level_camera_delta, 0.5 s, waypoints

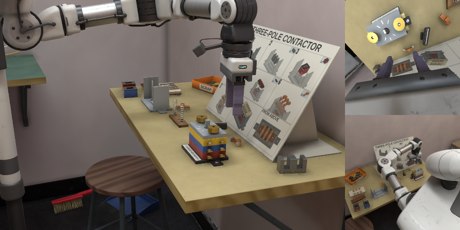R 144 318 993, -1 100 -1, -13 1 99, 54. Base. Camera 424, 0 32 95, 100 0 0

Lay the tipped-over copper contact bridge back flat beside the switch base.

R518562523500485499503
